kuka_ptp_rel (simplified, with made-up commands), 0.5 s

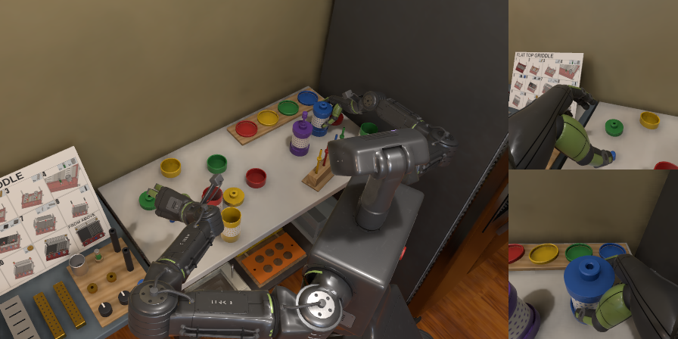R joints 131 121 -133 84 97 -38 13, 344 -639 897, 40 40 -83, 72 -70 2, 51, tips 21 15 124, 25 81 125, 6 80 124, -10 41 57, -21 40 52. L joints 99 35 -110 120 21 -63 135, 529 21 1042, 38 -52 -77, -92 -26 -28, 81, tips 15 1 124, 24 -94 125, 6 -94 125, -10 -40 66, -22 -39 59. Torso joints 443. Base. Camera -28 694 2148, 28 -60 -75, -88 -48 5

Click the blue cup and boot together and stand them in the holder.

R: PTP_REL {A1 1.08, A2 0.24, A3 -2.12, A4 -0.66, A5 0.37, A6 1.17, A7 -0.94}
R: GRIP(35.9)
R: SET_thumb({thumb_x 0.3, thumb_y -0.9, thumb_z 1.0})
R: SET_index({index_x -0.1, index_y 1.2, index_z 0.0})
R: SET_ring({ring_x -0.4, ring_y 0.9, ring_z -0.9})
R: SET_little({little_x -0.2, little_y 0.6, little_z -0.9})
L: PTP_REL {A1 -0.05, A2 -0.08, A3 0.00, A4 -0.14, A5 0.01, A6 0.05, A7 -0.03}
L: GRIP(80.8)
